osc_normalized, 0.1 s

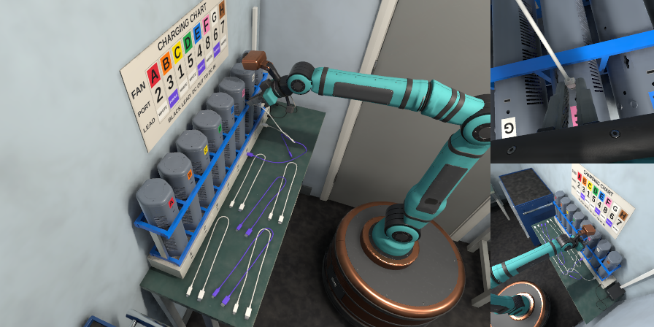R 761 115 1106, 76 11 -64, -15 99 0, 11. Camera 308 947 1833, 33 -57 -75, -87 -50 0

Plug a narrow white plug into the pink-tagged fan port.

[0.015, 0.003, 0.001, 0.000, 0.000, 0.000, 0.99]
